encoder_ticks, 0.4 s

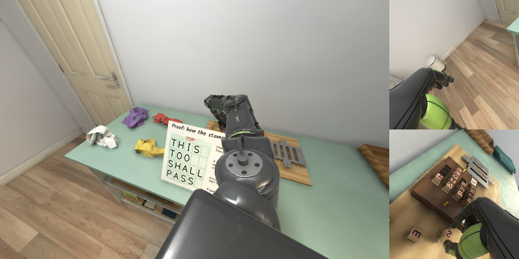R joints 71 76 -105 39 86 -92 135, 221 -749 53, 0 0 -100, -99 -16 0, 12, tips 15 27 124, 15 66 125, 6 44 74, -10 40 66, -21 39 60. L joints 90 52 -56 100 69 -97 40, 525 267 374, 0 0 -100, -100 0 0, 96, tips 15 12 123, 21 -106 124, 4 -106 125, -13 -107 122, -28 -104 102. Torso joints 457. Base. Head -60 40. Camera 65 -76 615, 38 -66 -65, -87 -50 0
2860,2912,855,2488,3030,1006,3579,12,15,27,124,15,66,125,6,44,74,-10,40,66,-21,39,60,3073,2640,1411,3189,2835,946,2508,96,15,12,123,21,-106,124,4,-106,125,-13,-107,122,-28,-104,102,457,0,0,2048,1362,2505

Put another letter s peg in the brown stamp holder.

2834,2898,857,2467,3048,1024,3582,12,15,27,124,14,66,125,6,44,74,-10,40,66,-21,39,60,3073,2640,1411,3189,2835,946,2508,96,15,12,123,21,-106,124,4,-106,125,-13,-107,122,-28,-104,102,457,0,0,2048,1364,2505
